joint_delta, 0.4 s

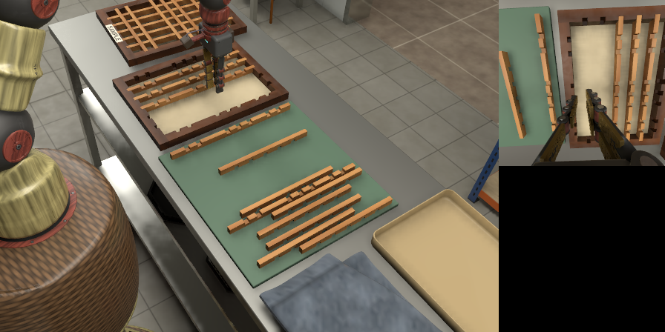R joints -9 35 30 77 2 37 25, 658 119 114, 1 0 -100, 30 95 1, 18. Torso joints 368. Base. Camera -196 -665 1056, 53 41 -74, 64 -77 3

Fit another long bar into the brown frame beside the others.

R567468529549498459434500
